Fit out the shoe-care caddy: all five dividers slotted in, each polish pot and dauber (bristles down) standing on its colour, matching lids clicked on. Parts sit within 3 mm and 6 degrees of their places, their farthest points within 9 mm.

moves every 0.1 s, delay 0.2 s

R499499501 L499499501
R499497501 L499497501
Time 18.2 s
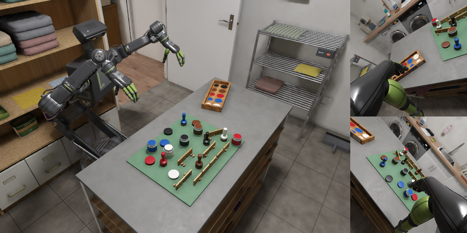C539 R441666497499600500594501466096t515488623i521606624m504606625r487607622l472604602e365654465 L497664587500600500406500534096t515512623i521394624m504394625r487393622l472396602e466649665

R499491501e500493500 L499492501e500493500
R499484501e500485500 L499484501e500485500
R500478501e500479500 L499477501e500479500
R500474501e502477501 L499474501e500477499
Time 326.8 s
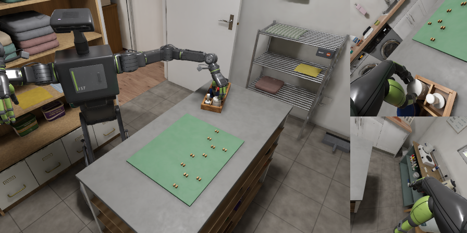C539 R353634424500600501534501406096t515488623i521606624m504606625r487607622l472604602e280623462 L567703556501600499445501584028t515477625i523434626m506434626r490460566l479461559e488659611

Lt500494500i500507500m500506500
Lt500494500i500507500m500506500
Lt500494500i500507500m500506500
L499500500t500494499i500506499m500506499
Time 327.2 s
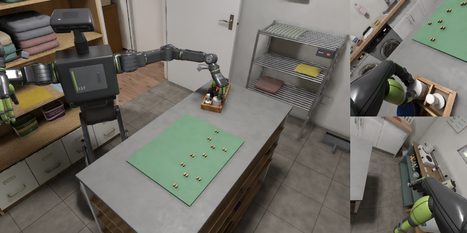C539 R353634424500600501534501406096t515488623i521606624m504606625r487607622l472604602e280623462 L567703556501600499445501584014t515470625i523442626m506441626r490460566l479461559e488659611

L499501500t500494499m500505499
L499503499t500495500
L499504499t500496500m500502500
L499504500t500496500
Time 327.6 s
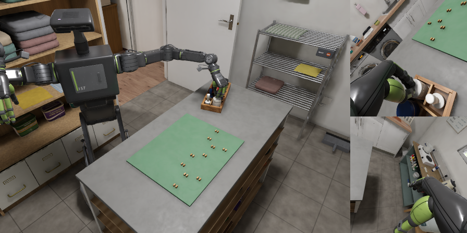C539 R353634424500600501534501406096t515488623i521606624m504606625r487607622l472604602e280623462 L567703556501600499445501584000t515463624i523450625m507448625r490460566l479461559e488659611

L499504500t500496499i500502500m500501500
L499505499t501485494i498508497m499507496r500500498l500500499
L499507499t503472486i496514493m498514492r500500497l501500497
L500510499t505463479i494518490m498518489
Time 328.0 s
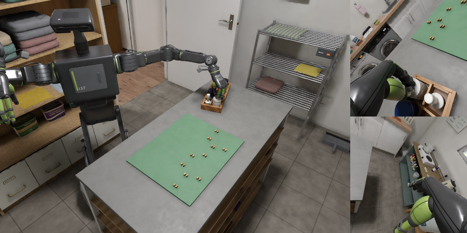C539 R353634424500600501534501406096t515488623i521606624m504606625r487607622l472604602e280623462 L567705556501600499445501584000t515460625i524449626m507449625r490460566l479461559e488659611

L501511499i495516491m498516490r500500497l501499497
L501513499r500500497l501499497
L502515500t506468481
L502517501r500500497l500500498
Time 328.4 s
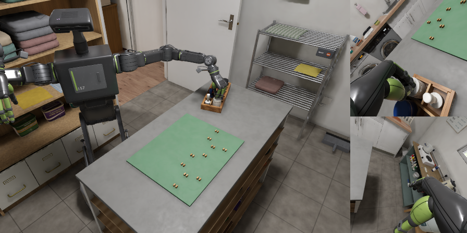C539 R352634424500600501534501406096t515488623i521606624m504606625r487607622l472604602e280623462 L566706556501600499445502584000t515455623i524453624m506453623r490460563l479461556e488660611

L502519501t506468481i496515492l500500498
L502516500r500499497l500500498
L502514500l500499498
L502512500
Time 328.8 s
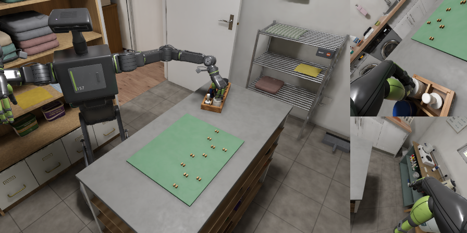C539 R351634424500600501534501406096t515488623i521606624m504606625r487607622l472604602e280622462 L566706555502600498445503584000t514455622i522453624m506453623r490460559l479460553e488660611

L502509500r499499499e499504500
L501506500r499499499l500499499e499504500
L501504500
L501502500r500499499
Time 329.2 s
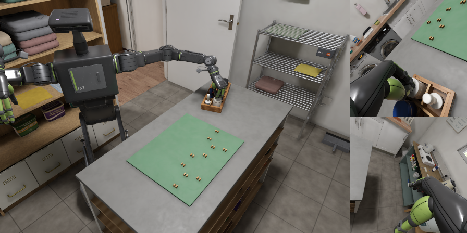C539 R352634424500600501534501406096t515488623i521606624m504606625r487607622l472604602e280622462 L566706555501600499445502584000t514454622i523454624m506453623r490459557l479459552e489660611

L501499500
L501497500r500499499
L500495500
L499494499
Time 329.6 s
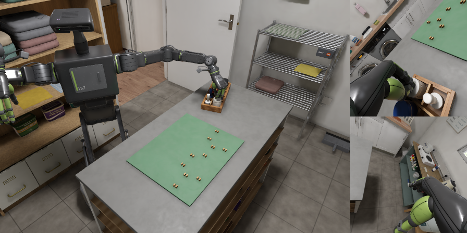C539 R353634424500600501534501406096t515488623i521606624m504606625r487607622l472604602e279623462 L567706555501600499445501584000t515454622i523453624m506453623r490458556l478458551e488660611

L499495499
hold
hold
Lt505471483i495515492m499514491
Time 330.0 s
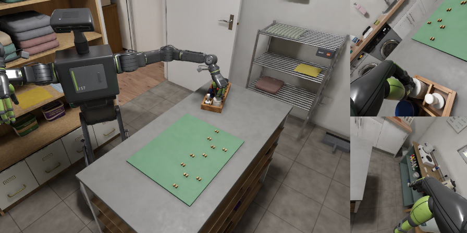C539 R353634424500600501534501406096t515488623i521606624m504606625r487607622l472604602e280623462 L567704555501600499445501584000t515454622i523452624m506453623r490457556l478458551e488660611

Lt504476486i497511495m498510494
Lt501495496i501496501m499494500r500501502l500501501
L499499499501500500500t499524501i502475503m500475503r500501504l501502506
Lt498537502i499465502m499465503r500501507l501503507
Lt498537502i500474501m499475502r500501505l501501507
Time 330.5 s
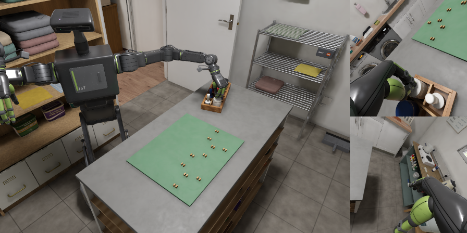C539 R353634424500600501534501406096t515488623i521606624m504606625r487607622l472604602e280623462 L567704556501600499445501584000t517454621i526450625m507449624r490458557l478459551e488660611

Li499483499m499483500
Lt500507500i498493499r500500502l500500502
L500499499i498496499m500496499r500500502
Lr500500502
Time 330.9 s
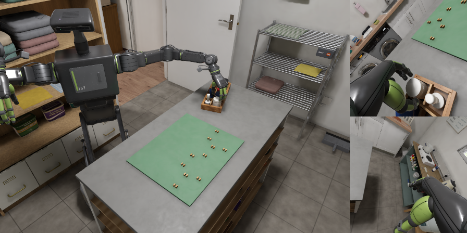C539 R353634424500600501534501406096t515488623i521606624m504606625r487607622l472604602e280623462 L567704555501600500445500584058t515491623i526418627m506418626r490459563l479461559e489659611

Lr500500502
hold
Lt500499501i500501500m500501500r500501501
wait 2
L500498499
hold
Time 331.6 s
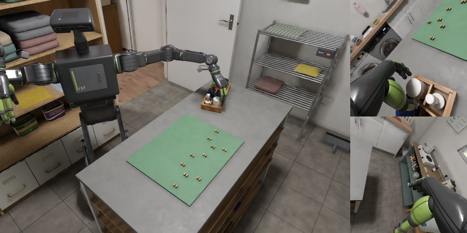C539 R353634424500600501534501406096t515488623i521606624m504606625r487607622l472604602e280623462 L567704555501600500445500584059t515490625i524416626m506416625r490460566l479461559e489659611

L499500499
L499505499
L499508500
L499509500
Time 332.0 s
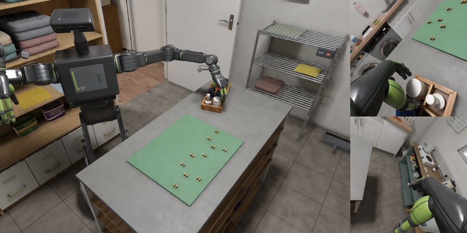C539 R353634424500600501534501406096t515488623i521606624m504606625r487607622l472604602e280623462 L567705555501600500445500584059t515490625i524416626m506416625r490460566l479461559e489659611

L499507500
L499503499
hold
hold
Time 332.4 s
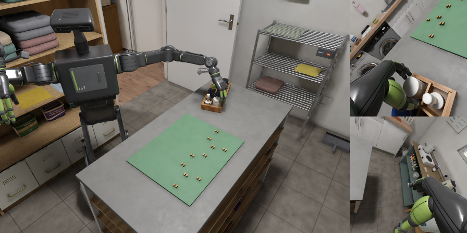C539 R353634424500600501534501406096t515488623i521606624m504606625r487607622l472604602e280623462 L567709555501600500445500584059t515490625i524416626m506416625r490460566l479461559e489660611

Lt500497500i500504500m501505500
hold
Li500504500m500505500
Lt500497500i500505500m500505500
Lt500497500i500506500m500505500
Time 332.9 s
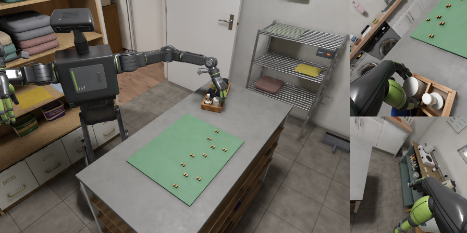C539 R353634424500600501534501406096t515488623i521606624m504606625r487607622l472604602e280623462 L567709555501600500445500584053t515488625i524420626m507420626r490460566l479461559e489660611

Lt500496500i500506500m500500499
Lt500501500i500507500m500498500
Lt500495499i499503499m500504499
Lt501486498i499507499m500508499r500500498l500499498
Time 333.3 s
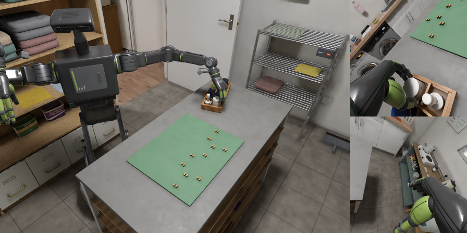C539 R353634424500600501534501406096t515488623i521606624m504606625r487607622l472604602e280623462 L567709555501600500445500584047t515486625i524425626m506423625r490460566l479461559e489660611

Lt502477496i499509498m500512498r500500497l501500497
Lt502479496i499510498l501499497
Lt502478496i499512497m499511497r500500497l501499497
Lr500500497
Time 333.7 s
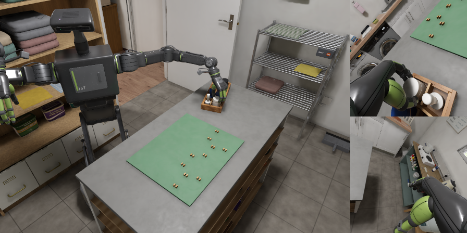C539 R353634424500600501534501406096t515488623i521606624m504606625r487607622l472604602e280623462 L567709555501600500445500584044t515484624i524426626m507426625r490460564l479461557e489660611

Ll500500498
Lm500511497r500500497l500500498
hold
Lr500499497l500499498
hold
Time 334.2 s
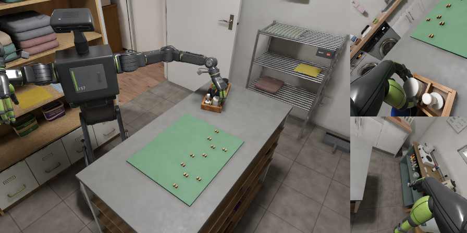C539 R353634424500600501534501406096t515488623i521606624m504606625r487607622l472604602e280623462 L567709555501600500445500584043t515484625i525426625m506426625r490460560l479460554e489660611

hold
L500496499t501479496r500499499l500499498
L499495499
L498496500
L497499501r499499499
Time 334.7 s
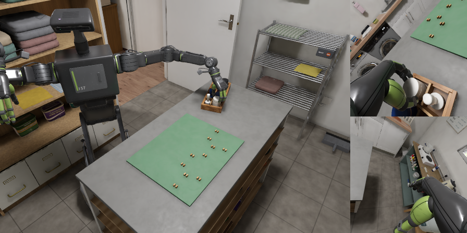C539 R353634424500600501534501406096t515488623i521606624m504606625r487607622l472604602e280623462 L568708555501600500445500584043t515484625i525427625m506426625r490459557l478459551e489660611

L498501501
L499502500
hold
hold
